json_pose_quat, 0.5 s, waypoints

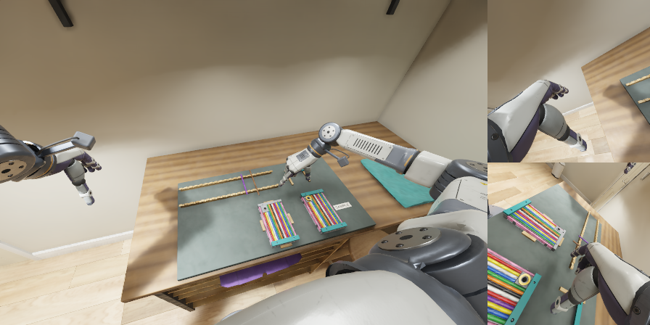R 438 -403 878, -1 -1 -100, 18 98 -1, 72, tips 15 -12 123, 16 106 124, 6 43 74, -10 40 66, -22 39 60. L 546 200 1069, 0 0 -100, -100 0 0, 96, tips 15 12 123, 21 -106 124, 4 -106 125, -13 -107 122, -28 -104 102. Base. Camera 123 -35 1431, 64 -30 -71, -42 -91 0
{"right": {"position": [0.438, -0.403, 0.878], "rotation": [0.003, -0.092, -0.996, 0.003], "gripper": 0.072, "thumb": [0.015, -0.012, 0.123], "index": [0.016, 0.106, 0.124], "middle": [0.006, 0.043, 0.074], "ring": [-0.010, 0.040, 0.066], "little": [-0.022, 0.039, 0.060]}, "left": {"position": [0.546, 0.200, 1.069], "rotation": [0.000, 0.708, -0.707, 0.000], "gripper": 0.096, "thumb": [0.015, 0.012, 0.123], "index": [0.021, -0.106, 0.124], "middle": [0.004, -0.106, 0.125], "ring": [-0.013, -0.107, 0.122], "little": [-0.028, -0.104, 0.102]}, "base": [0.000, 0.000, 0.000]}

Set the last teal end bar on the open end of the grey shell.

{"right": {"position": [0.510, -0.469, 0.865], "rotation": [0.001, -0.092, -0.996, 0.011], "thumb": [0.016, -0.012, 0.123], "index": [0.016, 0.106, 0.123], "middle": [0.006, 0.044, 0.074], "ring": [-0.010, 0.041, 0.065], "little": [-0.021, 0.038, 0.060]}, "left": {"position": [0.545, 0.200, 1.069]}}
